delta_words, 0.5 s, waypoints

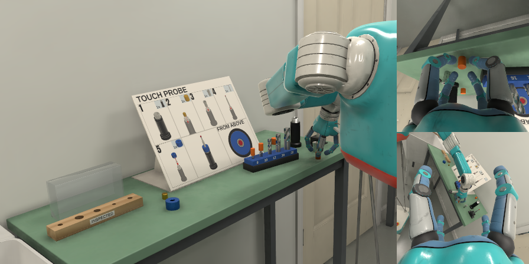R 675 184 1310, -98 17 -6, -4 14 99, 126, tips 0 -73 123, 72 0 123, 0 72 123, -72 0 123. L 368 461 1416, -15 94 30, -29 25 -92, 33, tips 0 24 123, 24 0 123, 0 -23 123, -23 0 123. Base. Camera 493, -1 26 97, 100 6 0

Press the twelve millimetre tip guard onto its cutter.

R right 0 L down 10 away 2 tipaway 0 close 16t500492501i492500501m500509500r510500500 B500500500
